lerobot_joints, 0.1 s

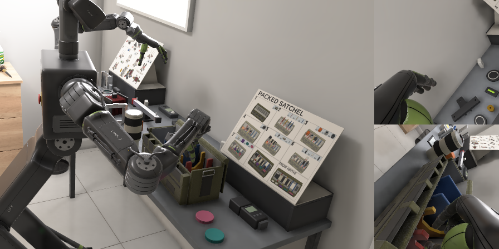R joints 48 60 -44 114 95 -69 -62, 433 -192 166, 33 5 -94, -14 99 0, 12, tips 15 28 125, 15 66 126, 6 44 75, -10 40 66, -21 39 60. L joints 16 105 8 120 95 -59 26, 420 354 372, 17 -2 -99, -97 17 -17, 96, tips 15 12 123, 21 -106 124, 4 -106 125, -13 -107 122, -28 -104 102. Torso joints 432. Base. Camera -80 -1362 814, 35 85 -38, 93 -34 12
{"right_j1.pos": 47.9, "right_j2.pos": 59.7, "right_j3.pos": -44.1, "right_j4.pos": 113.9, "right_j5.pos": 95.2, "right_j6.pos": -68.9, "right_j7.pos": -62.0, "right_grip.pos": 13, "right_thumb_x.pos": 14.8, "right_thumb_y.pos": 27.8, "right_thumb_z.pos": 124.5, "right_index_x.pos": 15.5, "right_index_y.pos": 66.1, "right_index_z.pos": 125.8, "right_middle_x.pos": 6.2, "right_middle_y.pos": 43.6, "right_middle_z.pos": 74.6, "right_ring_x.pos": -9.8, "right_ring_y.pos": 40.2, "right_ring_z.pos": 65.9, "right_little_x.pos": -21.3, "right_little_y.pos": 38.7, "right_little_z.pos": 59.8, "left_j1.pos": 15.6, "left_j2.pos": 104.9, "left_j3.pos": 7.8, "left_j4.pos": 120.4, "left_j5.pos": 95.5, "left_j6.pos": -59.4, "left_j7.pos": 25.7, "left_grip.pos": 100, "left_thumb_x.pos": 15.0, "left_thumb_y.pos": 12.0, "left_thumb_z.pos": 123.1, "left_index_x.pos": 21.1, "left_index_y.pos": -105.7, "left_index_z.pos": 124.2, "left_middle_x.pos": 4.0, "left_middle_y.pos": -106.2, "left_middle_z.pos": 125.3, "left_ring_x.pos": -12.6, "left_ring_y.pos": -106.9, "left_ring_z.pos": 121.5, "left_little_x.pos": -28.2, "left_little_y.pos": -104.4, "left_little_z.pos": 102.2, "t1.pos": 431.9, "forward.pos": 0.0, "left.pos": 0.0, "turn_left.pos": 0.0}

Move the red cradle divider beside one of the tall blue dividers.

{"right_j1.pos": 46.4, "right_j2.pos": 59.6, "right_j3.pos": -44.6, "right_j4.pos": 113.6, "right_j5.pos": 94.3, "right_j6.pos": -67.5, "right_j7.pos": -62.9, "right_grip.pos": 13, "right_thumb_x.pos": 14.8, "right_thumb_y.pos": 27.5, "right_thumb_z.pos": 124.6, "right_index_x.pos": 15.3, "right_index_y.pos": 66.6, "right_index_z.pos": 125.9, "right_middle_x.pos": 6.1, "right_middle_y.pos": 43.6, "right_middle_z.pos": 74.6, "right_ring_x.pos": -9.8, "right_ring_y.pos": 40.2, "right_ring_z.pos": 66.0, "right_little_x.pos": -20.6, "right_little_y.pos": 38.7, "right_little_z.pos": 59.9, "left_j1.pos": 15.6, "left_j2.pos": 104.9, "left_j3.pos": 7.8, "left_j4.pos": 120.4, "left_j5.pos": 95.5, "left_j6.pos": -59.4, "left_j7.pos": 25.7, "left_grip.pos": 100, "left_thumb_x.pos": 15.0, "left_thumb_y.pos": 12.0, "left_thumb_z.pos": 123.1, "left_index_x.pos": 21.1, "left_index_y.pos": -105.6, "left_index_z.pos": 124.2, "left_middle_x.pos": 4.0, "left_middle_y.pos": -106.2, "left_middle_z.pos": 125.3, "left_ring_x.pos": -12.6, "left_ring_y.pos": -106.9, "left_ring_z.pos": 121.5, "left_little_x.pos": -28.1, "left_little_y.pos": -104.4, "left_little_z.pos": 102.2, "t1.pos": 431.9, "forward.pos": 0.0, "left.pos": 0.0, "turn_left.pos": 0.0}
